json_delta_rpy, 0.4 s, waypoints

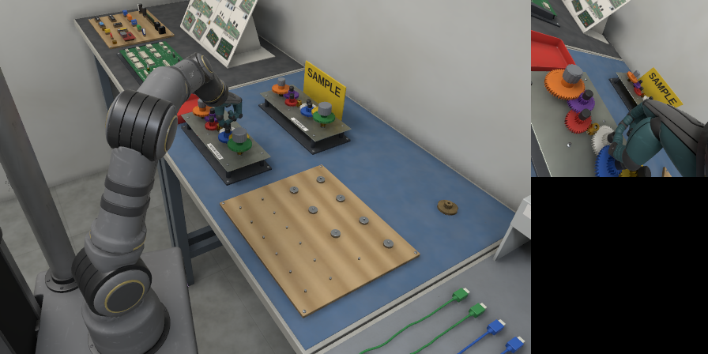R 339 420 61, 0 0 -100, 84 54 0, 0, tips 14 33 89, 16 42 90, 5 37 57. Base. Camera 179 -505 669, 20 74 -64, 97 -25 1

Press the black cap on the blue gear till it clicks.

{"arm": {"position": {"x": -0.7, "y": 0.0, "z": 9.3}, "rotation": {"roll": -0.3, "pitch": -0.1, "yaw": 0.0}, "thumb": {"thumb_x": 0.5, "thumb_y": 2.0, "thumb_z": 0.5}, "index": {"index_x": 0.0, "index_y": -1.5, "index_z": 0.5}, "middle": {"middle_x": -0.1, "middle_y": 0.1, "middle_z": 0.0}}, "base": {"forward": 0.0, "left": -0.1, "turn_left": 0.0}}
